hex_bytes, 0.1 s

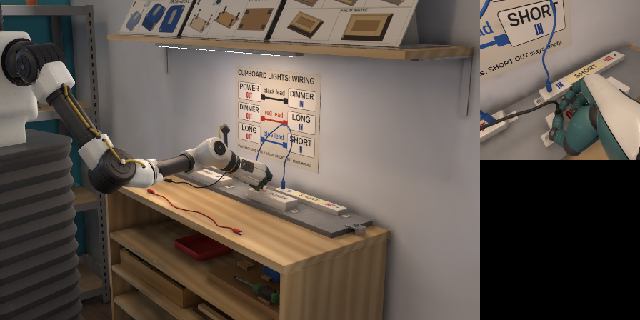R 56 505 1773, 17 72 67, 98 -3 -22, 3, tips 19 33 107, 18 56 109, 7 45 62, -10 43 56, -22 42 51. Base. Camera 568, 0 24 97, 100 0 0

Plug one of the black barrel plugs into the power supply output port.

7F27FC807800800800FFF800800800800800800800800800800800800800800800800800800
